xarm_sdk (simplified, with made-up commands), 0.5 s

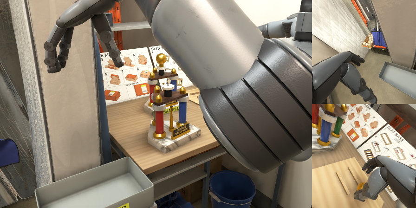R 685 -449 118, 2 1 -100, 96 28 2, 67, tips 17 4 124, 27 88 125, 6 89 125, -13 41 67. L 291 441 408, 0 -1 -100, -64 -77 1, 96, tips 17 13 122, 29 -106 123, 6 -107 125, -18 -107 121. Base. Camera -162 645 509, 71 -59 -38, -65 -76 -3
right.set_servo_cartesian([685.2, -448.5, 117.5, 179.1, -0.1, 106.4])
right.set_gripper_position(598)
right.move_thumb(17.1, 4.4, 123.9)
right.move_index(27.3, 88.2, 124.8)
right.move_middle(5.6, 88.6, 124.8)
right.move_ring(-13.1, 40.5, 66.5)
left.set_servo_cartesian([290.8, 440.9, 407.8, 179.7, -0.6, -39.7])
left.set_gripper_position(850)
left.move_thumb(16.9, 12.7, 122.0)
left.move_index(29.1, -106.0, 123.5)
left.move_middle(5.6, -106.9, 124.6)
left.move_ring(-18.0, -107.0, 121.0)
base.move(0.0, 0.0, 0.0)

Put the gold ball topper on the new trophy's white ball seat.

right.set_servo_cartesian([702.8, -490.6, 104.5, 178.8, 0.6, 103.9])
right.set_gripper_position(595)
right.move_thumb(17.2, 4.5, 123.9)
right.move_index(27.2, 87.7, 124.7)
right.move_middle(5.6, 88.8, 124.9)
right.move_ring(-13.3, 40.4, 65.8)
left.set_servo_cartesian([290.8, 440.9, 408.2, 179.7, -0.6, -39.7])
